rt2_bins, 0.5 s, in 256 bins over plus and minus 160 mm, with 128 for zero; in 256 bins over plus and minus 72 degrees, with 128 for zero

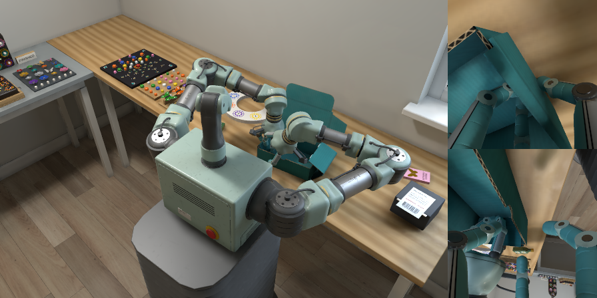R 389 26 104, 21 49 -85, -81 57 13, 64, tips 0 -40 146, 35 20 146, -35 19 147. L 477 89 27, 0 1 -100, -7 100 1, 13, tips 0 30 145, 4 -4 146, -6 -4 146. Base. Camera -520 -487 1032, 58 48 -66, 62 -78 -3

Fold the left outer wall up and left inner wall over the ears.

0 128 128 128 128 128 128 140 128 128 128 128 128 128 128 128 128 128 131 130 122 128 127 213 128 128 128 128 128 128 128 128 128 128 128 128
